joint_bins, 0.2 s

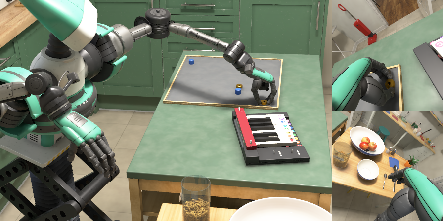R joints 61 112 -22 132 -79 69 -146, 403 -332 218, 1 0 -100, 100 1 1, 96, tips 15 -12 123, 21 106 124, 4 106 125, -13 107 122, -28 104 102. L joints 125 81 -122 96 59 -60 64, 554 508 22, 1 0 -100, -79 -61 -1, 16, tips 15 -33 123, 24 -65 125, 6 -63 125, -10 -40 62, -21 -39 56. Torso joints 180. Base. Camera 1086 -1215 915, -42 78 -46, 89 45 -4

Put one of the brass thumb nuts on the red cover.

128 128 128 128 128 128 128 255 128 128 128 128 128 128 128 128 128 128 128 128 128 128 128 128 128 128 128 128 128 128 4 128 128 128 128 128 128 128 128 128 128 128 127 128 128 127 128 128 128 128
